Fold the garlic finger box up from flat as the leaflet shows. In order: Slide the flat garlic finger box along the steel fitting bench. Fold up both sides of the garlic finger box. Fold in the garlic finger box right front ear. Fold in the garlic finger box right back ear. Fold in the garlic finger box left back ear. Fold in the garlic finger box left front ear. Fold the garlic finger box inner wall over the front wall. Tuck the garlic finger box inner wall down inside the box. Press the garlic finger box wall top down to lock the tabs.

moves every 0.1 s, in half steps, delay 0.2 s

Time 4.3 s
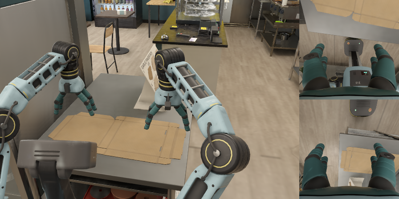C529 R515618427500600500400500508112t519434631i519566631m481566631r481434631e545599366 L432622456500600500600500492112t519566631i519434631m481434631r481566631e397598395

R499498498 L499500498
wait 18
R499496498 L499496498
R499488498e500488502 L499488498e501490502
R499476498e500476502 L499474498e500476502
R499460498e500460502 L499460498e500460502
R499446498e498450501 L497446497e501452502
R497434497e493442504 L497434497e507450506
R497432497e493440504 L499432498e509448506
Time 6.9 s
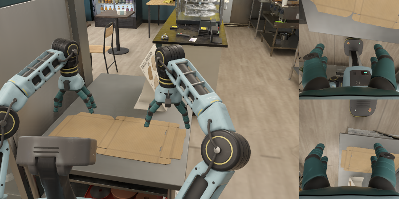C529 R515614427500600500400500508112t519434631i519566631m481566631r481434631e545593366 L432617456500600500600500492112t519566631i519434631m481434631r481566631e397593395

R499434498e495440505 L499434498e507446506
R499438498e497442503 L499438498e505444503
R499440498e497442503 L499440498e503444503
R499444498e500444502 L499444498e500444502
R499442498e500444502 L499444498e500444502
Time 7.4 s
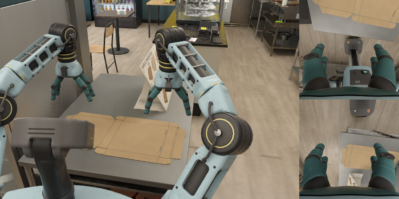C529 R515601427500600500400500508112t519434631i519566631m481566631r481434631e544582366 L432604456500600500600500492112t519566631i519434631m481434631r481566631e398582396

R499442498e500444502 L499442498e500444502
R499442498e500442502 L499442498e501444502
R499442498e500442502 L499442496e500444502
R499440498e500442502 L497440495e501444502
R499442498e500444502 L497442497e500444500
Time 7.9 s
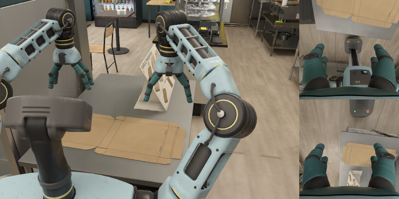C529 R515590427500600500400500508112t519434631i519566631m481566631r481434631e544570366 L432593456500600500600500492112t519566631i519434631m481434631r481566631e398571396

R497442497e500444502 L497442497e501444502
R497442497e500444502 L499444498e501444502
R499442498e500442502 L499444498e501444502
R499448498e502444500 L499448498e498442500
R499458498e506448500 L499456498e494442499
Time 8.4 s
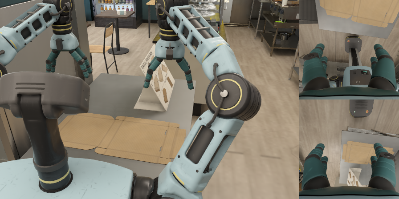C529 R515578427500600500400500508112t519434631i519566631m481566631r481434631e544559366 L432581456500600500600500492112t519566631i519434631m481434631r481566631e398559396

R499470498e506464500 L499470498e494458499
Le496478499
hold
hold
L497498497
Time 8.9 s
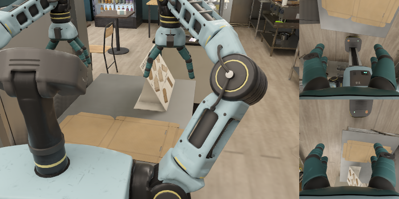C529 R515572427500600500400500508112t519434631i519566631m481566631r481434631e545552366 L432575456500600500600500492112t519566631i519434631m481434631r481566631e397551395

hold
R497498495
hold
B500499501
B500495504
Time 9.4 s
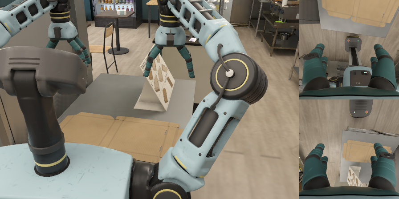C529 R515572427500600500400500508112t519434631i519566631m481566631r481434631e545552365 L432575456500600500600500492112t519566631i519434631m481434631r481566631e397551395

B499489508
B498482512
B498475517
B498470521
B498465525
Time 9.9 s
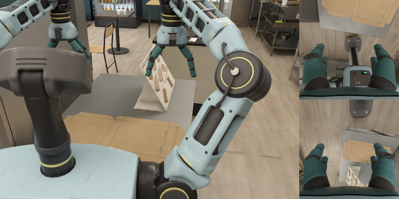C529 R518571428500600500400500504112t519434631i519566631m481566631r481434631e551552368 L434575454500600500600500496112t519566631i519434631m481434631r481566631e402551392

B497459529
B497454532
B497450535
B497446538
B497443540
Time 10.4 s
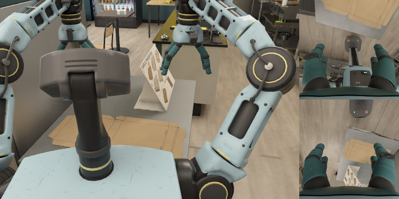C529 R531571433500600500400500492112t519434631i519566631m481566631r481434631e570552377 L445575449500600500600500508112t519566631i519434631m481434631r481566631e419551384

B497441542
B497438544
B497436545
B497436545
B497436545
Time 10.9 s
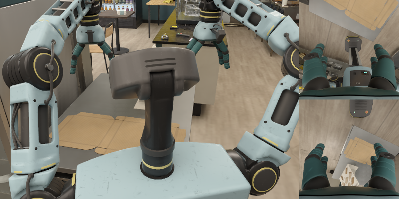C529 R548571442500600500403500476112t519434631i519566631m481566631r481434631e595552393 L460575443500600500597500524112t519566631i519434631m481434631r481566631e445551375

B496436545
B496437544
B497439543
B497442541
B497445539
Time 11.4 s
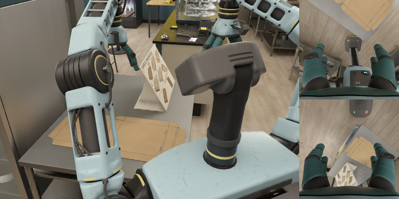C529 R564571454500600500408500460112t519434631i519566631m481566631r481434631e618552414 L477574441500600500592500540112t519566631i519434631m481434631r481566631e474551371

B497448537
B498452534
B498456531
B497461527
B497467523
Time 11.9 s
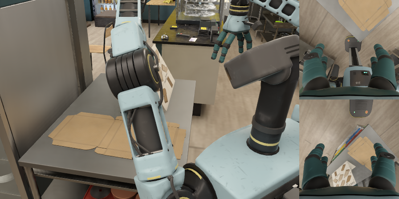C529 R574572466500600500415500448112t519434631i519566631m481566631r481434631e634552434 L490575441500600500585500552112t519566631i519434631m481434631r481566631e496551371

B498473519
B499479515
B499485511
B499491507
B500496503
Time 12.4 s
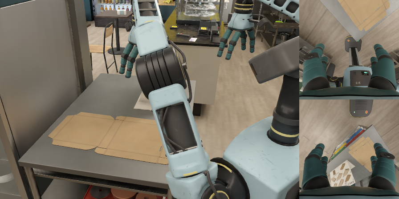C529 R579572473500600500419500442112t519434631i519566631m481566631r481434631e640552444 L496575442500600500581500558112t519566631i519434631m481434631r481566631e507551372

B501495504
B502489509
B503482516
B505475521
B506468527
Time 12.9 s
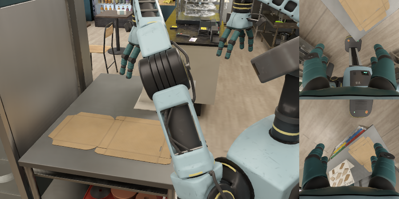C529 R578571475500600500420500439112t519434631i519566631m481566631r481434631e642552450 L497575441500600500579500561112t519566631i519434631m481434631r481566631e511551373

B507461532
B509456537
B510452541
B511448544
B512444547
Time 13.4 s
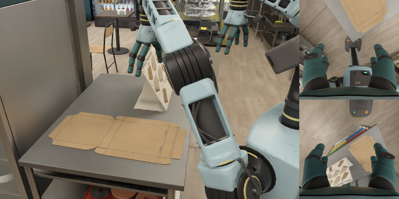C529 R579571490500600500429500430112t519434631i519566631m481566631r481434631e645552473 L503575446500600500571500570112t519566631i519434631m481434631r481566631e525551381

B513441550
B513439552
B513438553
B513438553
B513438553
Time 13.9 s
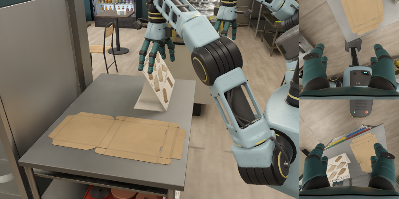C529 R575572513500600500444500417112t519434631i519566631m481566631r481434631e643552508 L509575455500600500556500583112t519566631i519434631m481434631r481566631e544551394

B513439552
B513441550
B512444547
B511448544
B510452541
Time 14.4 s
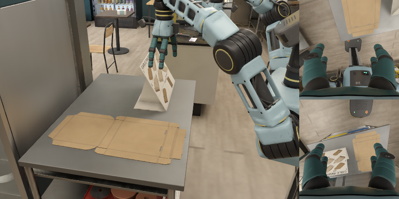C529 R568572534500600500461500408112t519434631i519566631m481566631r481434631e635552542 L514575464500600500539500592112t519566631i519434631m481434631r481566631e560551411

B509457537
B508463532
B506468526
B504474521
B503482516
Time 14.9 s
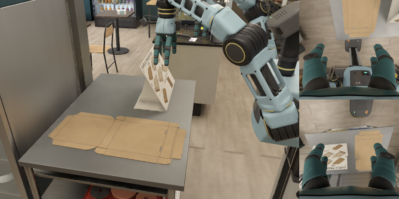C529 R560572547500600500474500404112t519434631i519566631m481566631r481434631e625552564 L516575471500600500526500596112t519566631i519434631m481434631r481566631e568551424

B502489510
hold
hold
hold
hold
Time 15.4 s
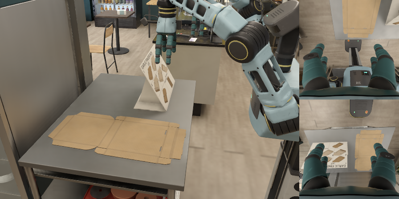C529 R558571550500600500477500403112t519434631i519566631m481566631r481434631e623552569 L516575472500600500523500597112t519566631i519434631m481434631r481566631e570551427

hold
hold
R505498503
R510496511497496503500
R520492528494492507500e527508517
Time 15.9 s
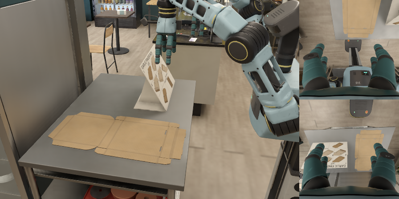C529 R558572550500600500477500403112t519434631i519566631m481566631r481434631e623552569 L516575472500600500523500597112t519566631i519434631m481434631r481566631e570551428

R533490550491488512500e546514528
R546490572487482517500e564522539
R556496587484476523500e578536551
R564506595480466528500e588552560
R568520598477456533500e593572565
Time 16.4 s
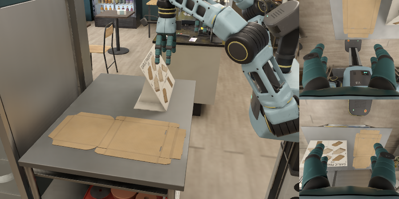C529 R564570560492599492486491401112t519434631i519566631m481566631r481434631e633555576 L516575472500600500523500597112t519566631i519434631m481434631r481566631e570551428

R567536592474444539500e591594571
R559554577472432546500e578618574
R542572552472418553500e560638573
R520584518474404561500e530654570
R493586478478388571500e494662563
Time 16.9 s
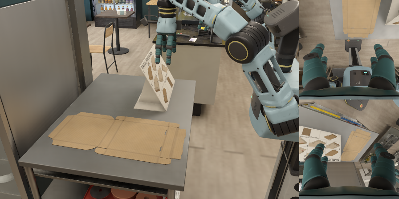C529 R576578577472590467529475408112t519434631i519566631m481566631r481434631e651575590 L516575472500600500523500597112t519566631i519434631m481434631r481566631e570551428

R466582438484378580500e455660556
R440576404490370586500e414648538
R416576384501374585500e384620526 Le500496498
R399580379511384579500e371588512
R389586387519400569500e368554499
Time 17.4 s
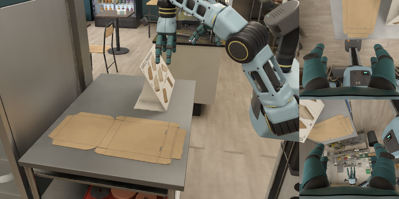C529 R569594567472568433593503464112t519434631i519566631m481566631r481434631e642606601 L516575472500600500523500597112t519566631i519434631m481434631r481566631e570551427

R387596395528412559500e376522491
R394602405535422550500e387502483 Le499506506
R403606411542426546500e394490477
R416604418547430543500e406474474 Le498496500
R428602426550430540500e414466472 Le496502501
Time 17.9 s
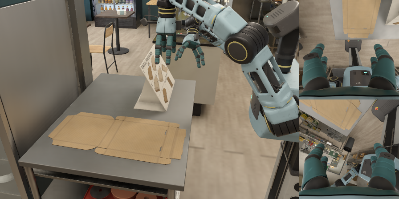C529 R547613547489573432586541529112t519434631i519566631m481566631r481434631e617612599 L516575472500600500523500597112t519566631i519434631m481434631r481566631e570551428

R439596441550432538500e425460469
R449588456551436534500e436458469
R457578473550442529500e446454470
R466566487545448524500e457454473
R472554497541456519500e465458475
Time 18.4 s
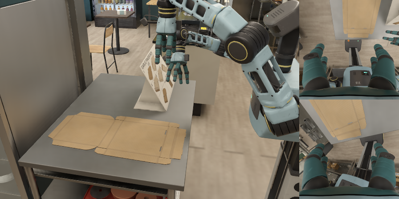C529 R534632535496590457550539577112t519434631i519566631m481566631r481434631e601605593 L516575472500600500523500597112t519566631i519434631m481434631r481566631e570551427

R478542505535464515500e474464479
R484530506528472511500e480472482
R490520506521482507500e486484488
Re490490491
hold
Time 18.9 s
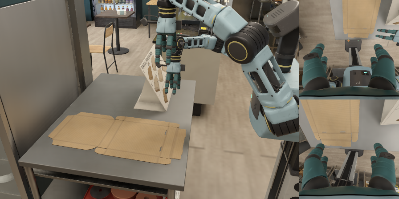C529 R530641536496597477525523594112t519434631i519566631m481566631r481434631e596598589 L516575472500600500523500597112t519566631i519434631m481434631r481566631e570551427

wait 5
R503498497
hold
hold
R503498497
hold
hold
R498508500t500508500i500492500m500492500r500508500 L498530493t500492500i500508500m500508500r500492500
R492518500t500512500i500488500m500488500r500512500 L492562492t500488500i500512500m500512500r500488500e482506458
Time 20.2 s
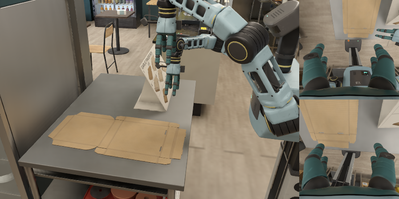C529 R529642536495598480523521595112t519434631i519566631m481566631r481434631e596597589 L516575472500600500523500597112t519566631i519434631m481434631r481566631e570551427

R487526501500498500500t500511500 L486586490t500488500i500512500m500512500r500488500e471514443
R485530500t500511500i500489500m500489500r500511500 L484596490t500489500i500511500m500511500r500489500e460524440
R485530500t500511500i500489500m500489500r500511500 L484598490t500489500i500511500m500511500r500489500e457530443
R487530503t500511496i500489498m500489498r500511498 L486598490t500489495i500511497m500511497r500489497e459532450
R489530503t500511490i500489493m500489493r500511493 L488598491t500489489i500511492m500511492r500489492e463532458
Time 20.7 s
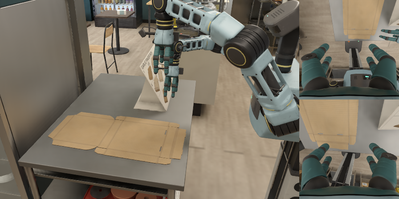C529 R527646536495598480523521595088t519449631i519553631m481553631r481447631e594599588 L513588471500600499523500597087t519551631i519448631m481448631r481552631e565554418

R489530503t500515483i500488486m500488486r500512486 L488598491t500484483i500513486m500513486r500487486e462538463
R489530503t500514484i500484483m500484483r500516483 L486598490504500501500t500486484i500516483m500516483r500484483
R487530501t500512488i500487485m500487485r500513485 L484598490506500500500t500489489i500513486m500513486r500487486
R487532501t500509492i500490489m500490489r500510489 L484600490509500498500t500491493i500510489m500510489r500490489e463544466
R487532501t500503497i500492493m500492493r500508493 L484600490509500498500t500497497i500508493m500508493r500492493e463548468
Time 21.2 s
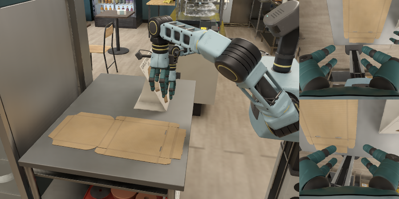C529 R524652537496598480522521595047t519470615i519533618m481533618r481467618e593602587 L510608469500600500523500597046t519530614i519467618m481467618r481533618e558560409

R489532501t500502498i500498497m500498497r500502497 L486598490509502498500t500497498i500502497m500502497r500498497
R489532501t500502499i500497498m500497498r500503498 L486598490509500498500t500498499i500503498m500503498r500497498
R489530503t500501499 L485598492509500498500t500498499
R491530504t500505497i500493496m500493496r500507496 L485600492508500500500t500495498i500506497m500506497r500494497
R491532502t500502499i500497499m500497499r500503499 L486600490508500500500t500498499i500502499m500502499r500498499e469556477
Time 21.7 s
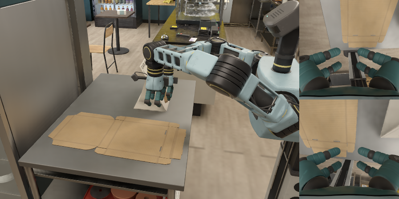C529 R521659538496598480522521595032t519476609i519525610m481525610r481475610e591604586 L506628468502600506523494597031t519523609i519476609m481476609r481524609e552569404

R491532502t500505498i500493497m500493497r500507497 L486600490508500500500t500500501i500500501m500500501r500500501
R491532502t500499502i500502502m500502502r500498502 L486600490509500498500t500502501
R492532500 L486598490511500499500i500499501m500499501r500501501
R492532500t500497502 L488600491511500499500
R493532502i500502501m500502501r500498501 L487598493
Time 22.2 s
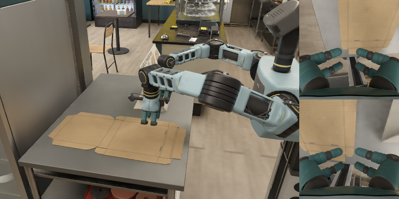C529 R519665538496598480522521595024t519480608i519520608m481520608r481480608e589607585 L503648467503599511523488597028t519522609i519478609m481478609r481522609e547579400

R496532501 L489596493508500500500e479562493
R498530501 L489588493508500500500
R498526500 L493576494510500501500
R500520500 L495562495508500500500
L499540496506500500500
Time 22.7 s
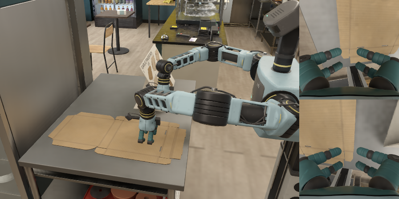C529 R518672539496598480522521595029t519477609i519522609m481522609r481478609e588609584 L500668466505598517523483596029t519522609i519478609m481478609r481522609e543590399

hold
L502506499
R502500499
hold
hold
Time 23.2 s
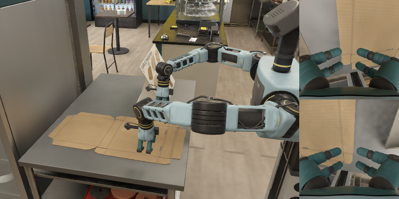C529 R517674539495598480522521595029t519477609i519522609m481522609r481478609e588610584 L500674465505598520523479595029t519522609i519478609m481478609r481522609e542593398

hold
hold
L504498499
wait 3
R501526496496500501500 L502544492507500498500
R500552492491500502500 L501584488516500496500
R501574490487500503500 L500600485522500495500
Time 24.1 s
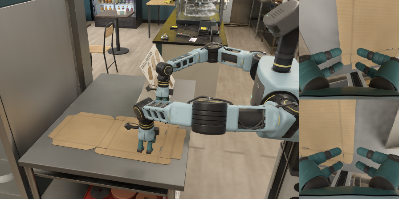C529 R517674539495598480522521595029t519477609i519522609m481522609r481478609e588610584 L500674465505598520523479595029t519522609i519478609m481478609r481522609e542594397

R501580488484500504500 L499588487522498495500
R502570492484502506500 L502562492517498498500
R503556495484502506500 L502540499
R503540497 L504520507
R503528495 L507510514502500500500
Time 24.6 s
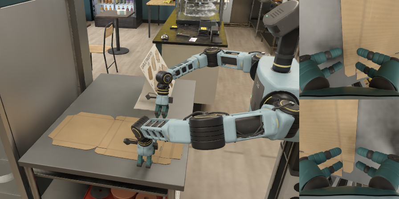C529 R517688537493595471522530593029t519477609i519523609m481522609r481478609e589618584 L499691463508594532522467592029t519522609i519478609m481478609r481522609e542605394

R498516491 L506506518
R497510487 L506506518i500498502m500498502
R496508483 L505504514
R497506481 Li500497503m500497503
Ri500502502m500502502
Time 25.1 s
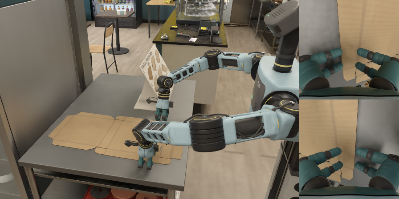C529 R517692535492594467522534592028t519477609i519521608m481521608r481478609e589620583 L500692466508594533522466592027t519522609i519479608m481479607r481522609e541606396

Lm500497503
Rm500501503 Li500498503
Ri500501503 Lm500498503
R501508490 Li500498503
hold
R503508488i500500503m500500503 L506508501m500498503
